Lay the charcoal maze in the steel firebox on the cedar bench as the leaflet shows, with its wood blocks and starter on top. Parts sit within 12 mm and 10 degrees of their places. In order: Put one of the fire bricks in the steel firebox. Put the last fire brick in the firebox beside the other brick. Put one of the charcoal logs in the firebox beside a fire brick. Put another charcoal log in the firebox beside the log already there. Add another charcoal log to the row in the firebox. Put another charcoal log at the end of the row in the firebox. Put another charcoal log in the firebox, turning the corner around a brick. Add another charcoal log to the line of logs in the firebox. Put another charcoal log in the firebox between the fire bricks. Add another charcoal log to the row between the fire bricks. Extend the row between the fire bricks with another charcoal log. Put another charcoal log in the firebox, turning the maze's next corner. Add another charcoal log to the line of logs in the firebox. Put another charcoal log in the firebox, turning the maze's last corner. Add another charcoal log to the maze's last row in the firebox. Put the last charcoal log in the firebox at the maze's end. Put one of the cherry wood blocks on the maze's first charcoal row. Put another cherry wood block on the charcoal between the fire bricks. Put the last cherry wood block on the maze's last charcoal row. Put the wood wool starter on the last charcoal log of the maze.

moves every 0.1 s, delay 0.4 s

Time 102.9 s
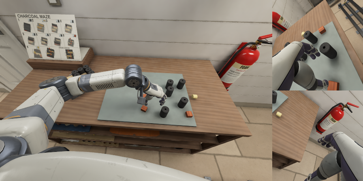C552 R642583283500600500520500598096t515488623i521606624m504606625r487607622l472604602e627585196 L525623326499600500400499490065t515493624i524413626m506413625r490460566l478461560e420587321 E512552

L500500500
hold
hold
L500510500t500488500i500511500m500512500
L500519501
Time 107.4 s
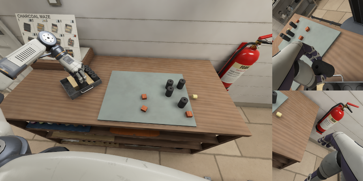C552 R642584283500600500520500598096t515488623i521606624m504606625r487607622l472604602e627585196 L414611360501600500410501543033t515479624i524430625m506431625r489458556l478458551e376566296 E512552

hold
hold
L499506500e499498500
L499513501501500500500
L499521500
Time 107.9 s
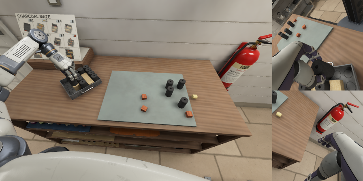C552 R642584283500600500520500598096t515488623i521606624m504606625r487607622l472604602e627585196 L402611364501600500411501545033t514479624i524431625m506431626r490457556l478458551e378566299 E512552

L500526500502500499500
L500530500
L500529500
L501526500
L501521501
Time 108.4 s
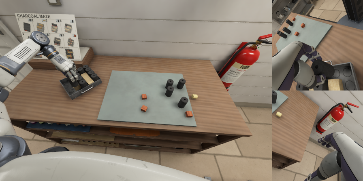C552 R642583283500600500520500598096t515488623i521606624m504606625r487607622l472604602e627585196 L402616364500600501411500545033t514479624i524431625m506431626r490457556l478458551e378566298 E512552

L501515501
L501510500
L500506500
L500502500
hold
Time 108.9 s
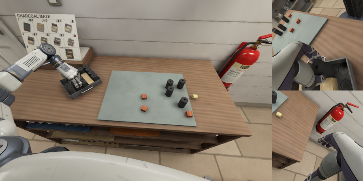C552 R642583283500600500520500598096t515488623i521606624m504606625r487607622l472604602e627585196 L402629364501600502411500545033t514479624i524431625m506431626r490457556l478458551e380571298 E512552

hold
Lt501490498i499505499m500505498
L500499500t499500500i500501500m500501500
Lt500502500i500498500m500498500
L500497500t500504500i500496500m500496500
L500489500t501509500i500489500m500488500r500501502l500501501
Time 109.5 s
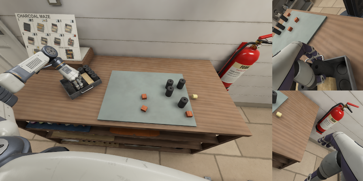C552 R642583283500600500520500598096t515488623i521606624m504606625r487607622l472604602e627585196 L402632364501600502411500545033t514479624i524431625m506431626r490457556l478458551e380572299 E512552

L502480500t501515500i500484500m500483500r500500504l500500503
L513473499t501510500m500487500r500501504l500501503
L526472498r500502506l501502506
L541481498t501500500i500499500r500502505e500495502
L552492498r500500503l500500503e505500507
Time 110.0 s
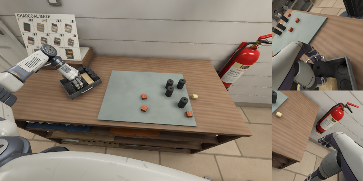C552 R642583283500600500520500598096t515488623i521606624m504606625r487607622l472604602e627585196 L402629364501600502411500545049t514487624i524423626m506422626r490458557l478459552e380572298 E512552

L557500497r500500502l501500502e509506510
L558502497r500500502e511508511
L557501497e514509514
L558500497499500500500e517509515
L558501496e519508517
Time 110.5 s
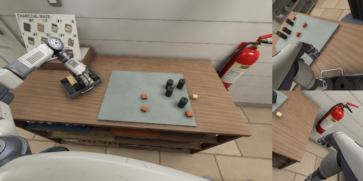C552 R642583283500600500520500598096t515488623i521606624m504606625r487607622l472604602e627585196 L420620363500600502411499545066t515494624i524413626m506413626r490459564l478460558e379569299 E512552

L557502497
L557501497
L557501497
L558501497
L557501497
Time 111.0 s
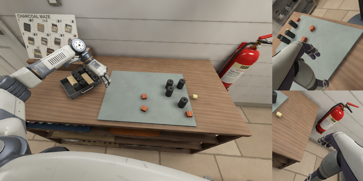C552 R642583283500600500520500598096t515488623i521606624m504606625r487607622l472604602e627585196 L449621362500600501411499545066t515494625i524413626m506413626r490459566l479461559e387574306 E512552

L558501497e533505519
L557501497
L557501497500500500500
L558501497
L558501497
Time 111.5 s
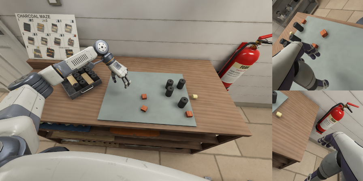C552 R642583283500600500520500598096t515488623i521606624m504606625r487607622l472604602e627585196 L478622361500600501411500545066t515494625i524413626m506413626r490459566l479461559e401579315 E512552

L557501497500500500500
L558500497e546498512
L557501497e547496510
L557501497e549496507
L558501497e552496504
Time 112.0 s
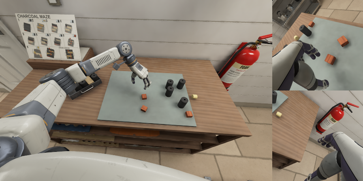C552 R642584283500600500520500598096t515488623i521606624m504606625r487607622l472604602e627585196 L507622359500600500411500545066t515494625i524413626m506413626r490459566l479461559e421581324 E512552

L556501497500500500500e553494501
L553501497
L542500497
L530500498
L515500499
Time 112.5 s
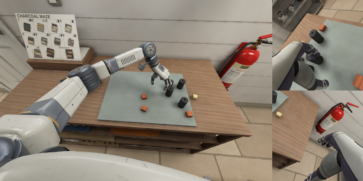C552 R642583283500600500520500598096t515488623i521606624m504606625r487607622l472604602e627585196 L536623358499600500411499545066t515494625i524413626m506413626r490459566l479461559e446579329 E512552

hold
hold
hold
hold
L501510501t500488500i500511500m501512500
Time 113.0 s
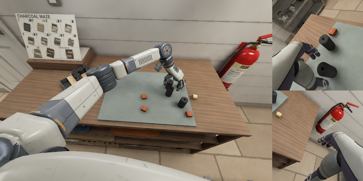C552 R642583283500600500520500598096t515488623i521606624m504606625r487607622l472604602e627585196 L552623357499600500411499546066t515494625i524413626m506413626r490459566l479461559e465577328 E512552

L501519501
L501522500t500489500i500511500m500512500
L500517500t500490500i500513500m500513500
L500510500t500491500i500511500m500511500
Lt500490500i500503500m500506500
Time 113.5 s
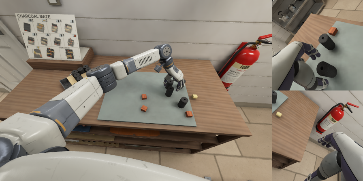C552 R642583283500600500520500598096t515488623i521606624m504606625r487607622l472604602e627585196 L552625358499600500411499545055t515488625i524419626m506419626r490459566l479461559e465577327 E512552

Lt500494499i499503499m500503498
L499502501500500500500t501486497i499506498m499506497r500500497l500500498
Lt502480494i498511497m499510495
L500500500r500500497l501500497
L500493500t502478494i498513497m500512496r500500497
